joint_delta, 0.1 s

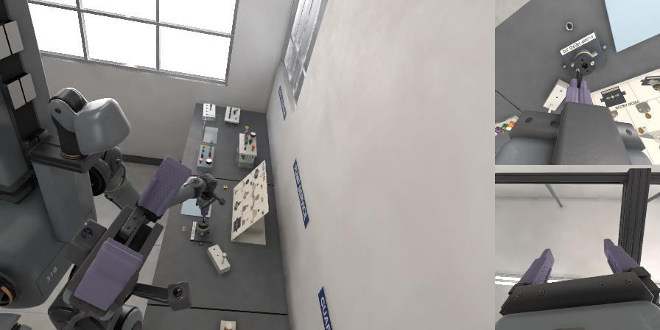R joints 63 0 1 126 -1 -32 -1, 411 -249 1189, 38 0 92, 3 100 -2, 94. L joints 8 14 58 70 -10 -86 104, 299 655 184, 0 0 -100, 45 89 0, 4. Torso joints 739. Base. Camera 487 -424 1398, -2 79 -62, 97 16 17

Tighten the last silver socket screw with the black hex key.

L509495479500637497634496 B500500500
